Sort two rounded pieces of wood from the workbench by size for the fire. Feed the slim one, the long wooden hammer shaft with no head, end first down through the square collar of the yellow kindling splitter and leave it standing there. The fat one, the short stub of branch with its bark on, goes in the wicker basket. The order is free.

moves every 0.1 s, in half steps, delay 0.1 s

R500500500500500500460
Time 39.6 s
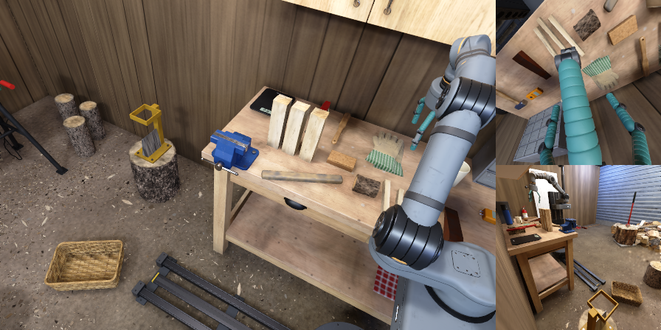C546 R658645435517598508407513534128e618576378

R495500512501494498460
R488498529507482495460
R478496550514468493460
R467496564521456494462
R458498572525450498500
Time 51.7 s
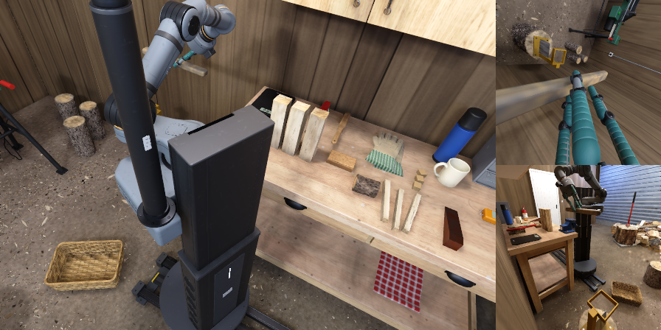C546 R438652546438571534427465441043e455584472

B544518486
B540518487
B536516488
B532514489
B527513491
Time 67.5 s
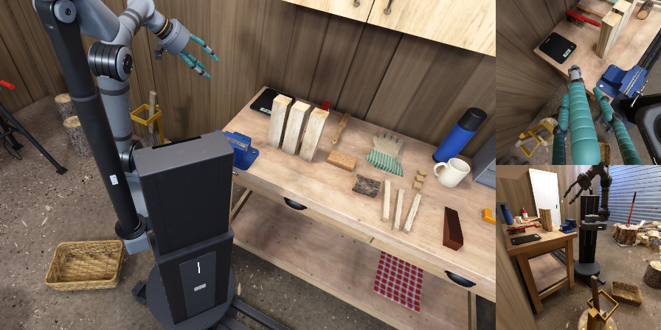C546 R488642508566572523563464431068e433602434

B451455424
B452452422
B454449420
B459447421
B464447425
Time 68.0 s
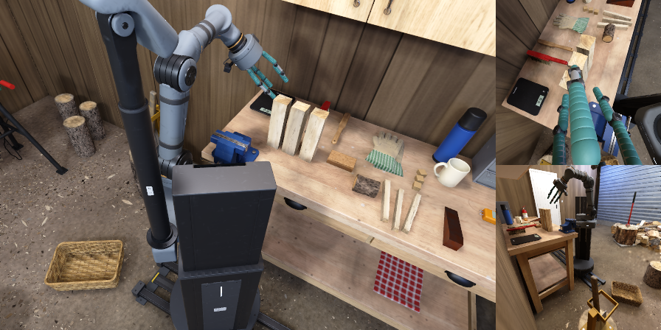C546 R551641482570572503540465415068e478602428

B469449430
B475452435
B480456441
B484461449
B488468458
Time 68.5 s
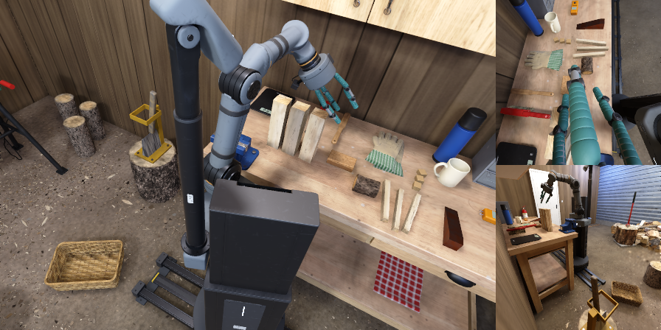C546 R597641456568572487520465408068e509602422

B493476468
B496484479
B498492489
hold
hold
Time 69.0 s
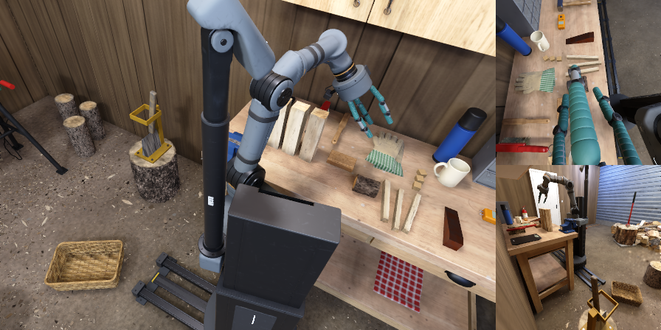C546 R617642442567572480509465407068e526602418

hold
hold
R503504500500500500540
R504526498500500500540
R510552495500500500540
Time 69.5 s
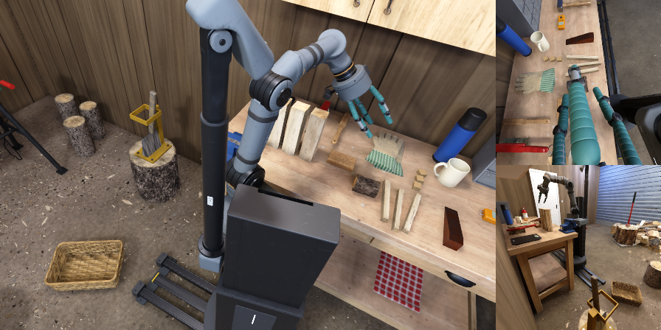C546 R617642442567571480509465407069e526602418

R518584492500500500540
R524608491
R524620491
R524620491
R519602493
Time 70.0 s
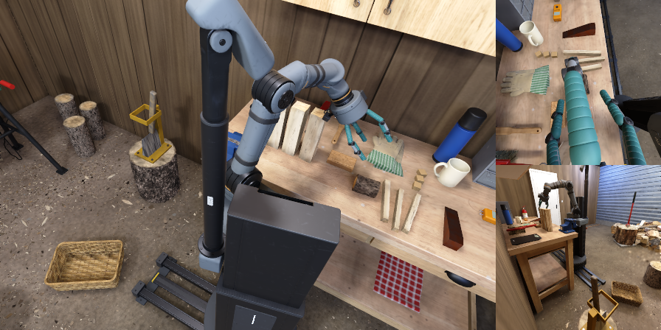C546 R622665440567571479509464407105e528603419

R514584493
R510562495
R508542497
R504520498
hold
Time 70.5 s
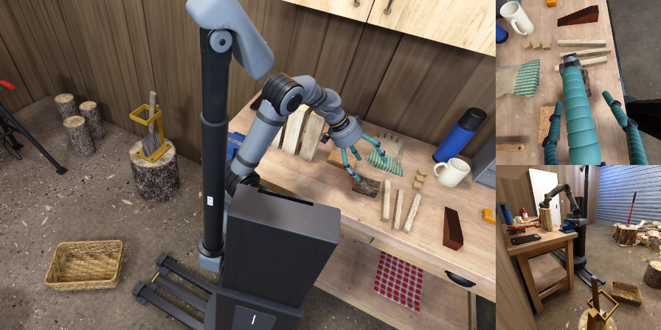C546 R626687438567571479509465407112e535607422

R500500500
hold
R503504500
R510516498
R519534493501500498500
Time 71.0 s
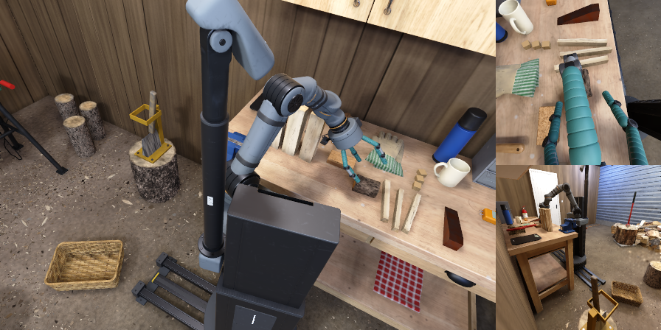C546 R626687439567572480509465407112e535607422

R529552488e532524506
R533562489e540534509
R533560489500502500500
R532554491
R524540494
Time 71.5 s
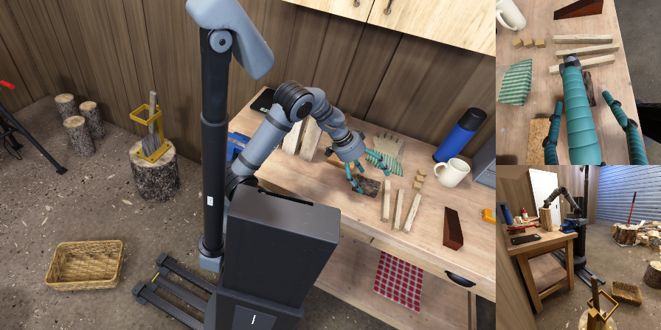C546 R634702436567571479508465407112e546616425

R515526495
R507512498
hold
hold
hold
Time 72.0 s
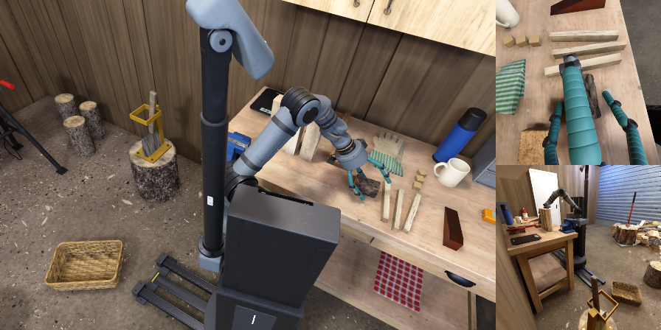C546 R637707435567571479508465407112e549618426

hold
R500500500500500500460
R500500500500500500460
R500500500500500500460
R500500500500500500460
R500500500500500500460
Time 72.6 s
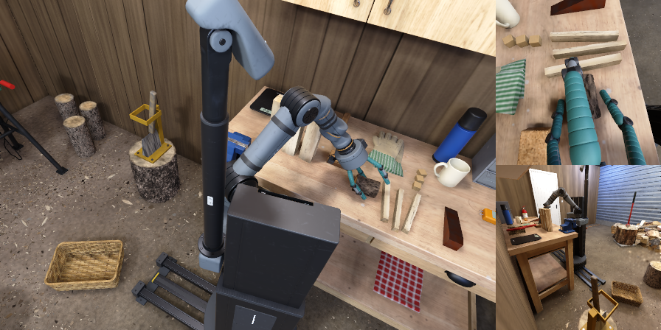C546 R637707435567571479508465407091e549618426

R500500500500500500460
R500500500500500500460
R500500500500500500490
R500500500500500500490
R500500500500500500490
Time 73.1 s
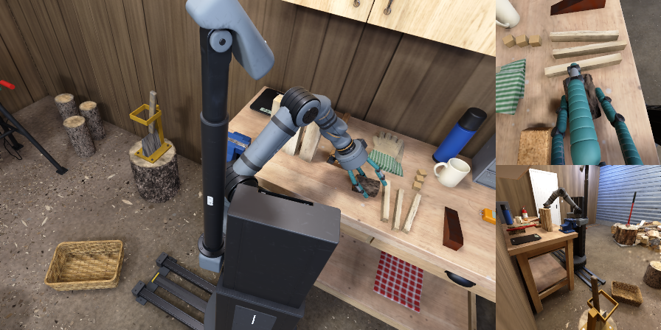C546 R637707435567571479508465407076e549618426

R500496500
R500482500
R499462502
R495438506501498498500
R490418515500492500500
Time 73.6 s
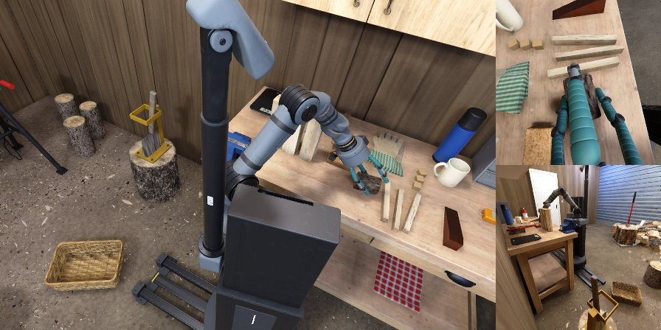C546 R637699436568571480509465407077e546614424

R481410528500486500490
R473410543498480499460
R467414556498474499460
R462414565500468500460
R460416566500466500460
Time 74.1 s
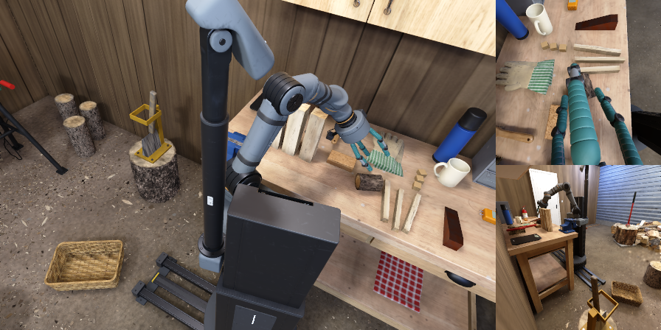C546 R629675448571571495528465411068e532604419

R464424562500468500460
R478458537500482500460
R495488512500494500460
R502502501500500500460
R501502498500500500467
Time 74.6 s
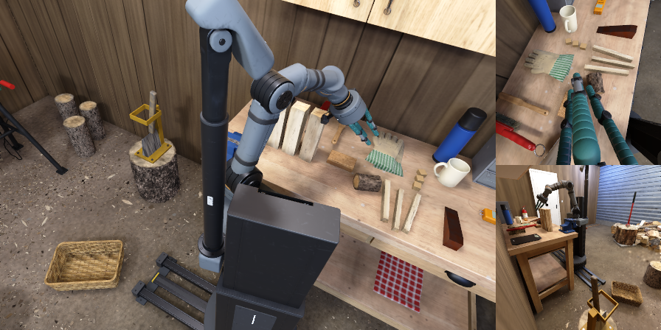C546 R624665456571571505541465416029e527602417

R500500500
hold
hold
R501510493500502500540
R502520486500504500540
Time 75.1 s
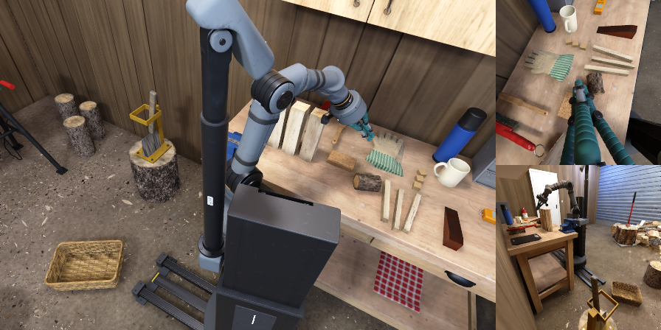C546 R625666456571571505541465416004e527602417

R506532478499504502540
R508542473499506502540
R508546470500508503540
R506546468502508501540
R505546470500508500540
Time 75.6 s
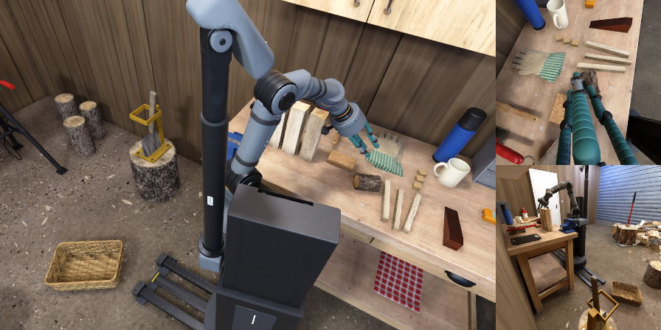C546 R626676448570572500536465413046e529603417

R505544470499508502540
R505538473499506502540
R506532478499504502540
R503524484500504500540
R501516490
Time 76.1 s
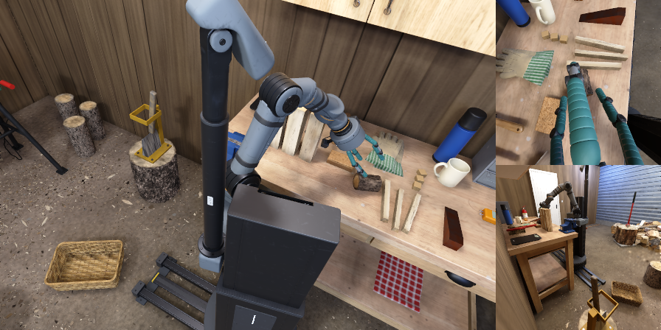C546 R628686442569572496532465412090e533605417

R500506494500502500500
hold
hold
hold
R511518499
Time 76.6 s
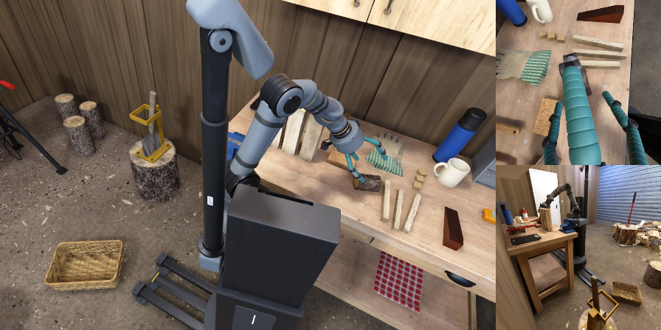C546 R628687441569572496531465412112e533605417

R523538499500502500500
R532556497500504500500
R537562498500504497500
R537562498
R532556497
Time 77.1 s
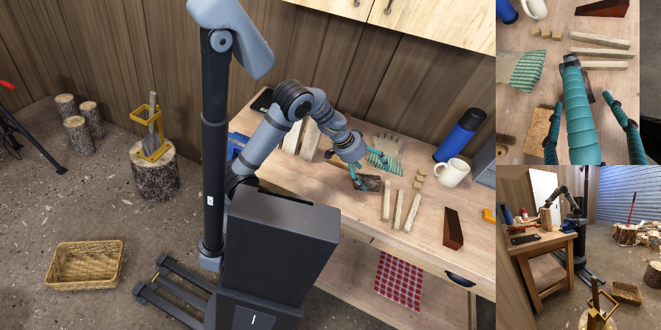C546 R635700441570572494528465411112e542610421

R524542497
R517528499501500498500
R508514499
hold
hold
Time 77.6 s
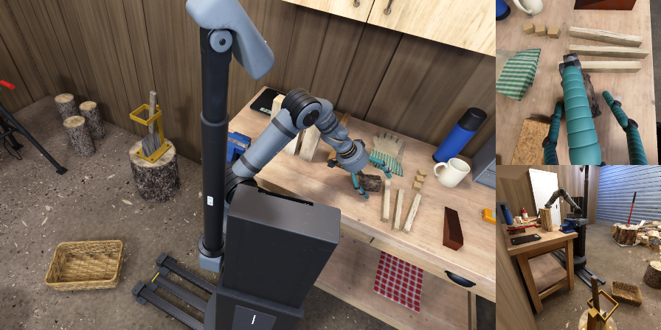C546 R640708440570571494528465411112e549618422

R500498500500500500460
R500500500500500500460
R500500500500500500460
R500500500500500500460
R500500500500500500460
